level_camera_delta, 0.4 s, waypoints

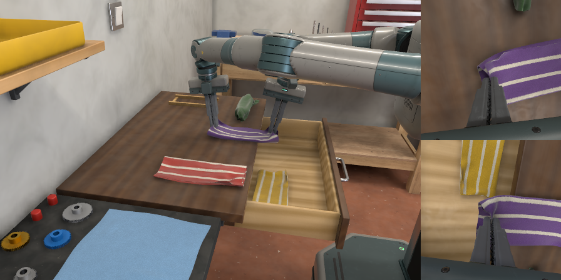R 217 489 1066, -17 99 3, -96 -17 21, 3. L 16 487 1110, 13 99 -3, 97 -14 -22, 3. Base. Camera 1333, 0 45 89, 100 -1 0

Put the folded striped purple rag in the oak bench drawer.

R508456502500498500498 L505459498500498500499 B500500500
